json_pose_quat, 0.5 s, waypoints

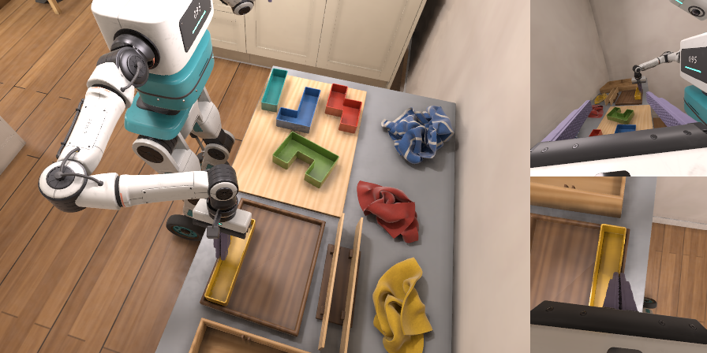R 355 -517 47, -2 -28 -96, -100 5 0, 3. L 371 192 334, 25 -96 -10, -97 -24 -7, 128. Base. Camera 539 -785 935, -13 50 -85, 97 25 0
{"right": {"position": [0.355, -0.517, 0.047], "rotation": [0.103, 0.684, -0.716, 0.095], "gripper": 0.003}, "left": {"position": [0.371, 0.192, 0.334], "rotation": [0.393, 0.570, -0.475, 0.543], "gripper": 0.128}, "base": [0.000, 0.000, 0.000]}

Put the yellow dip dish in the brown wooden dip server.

{"right": {"position": [0.354, -0.518, 0.043], "rotation": [0.102, 0.684, -0.716, 0.095], "gripper": 0.025}, "left": {"position": [0.370, 0.192, 0.334]}}
